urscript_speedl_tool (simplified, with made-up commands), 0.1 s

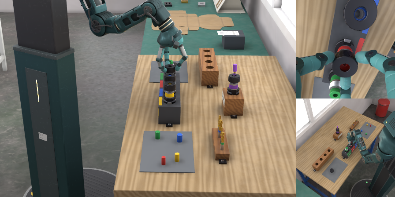R 78 704 1793, 0 100 0, -95 0 31, 40, tips 0 -29 151, 23 14 152, -25 14 152. Base. Camera 849, 0 42 91, 100 1 0

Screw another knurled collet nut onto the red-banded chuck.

speedl(in_tool([0.000, 0.000, 0.000, 0.00, 0.00, -1.98]), a=5)
rq_move(188)
set_thumb([0.000, 0.000, 0.000])
set_index([0.000, 0.000, 0.000])
set_middle([0.000, 0.000, 0.000])
set_base([0.000, 0.000, 0.00])
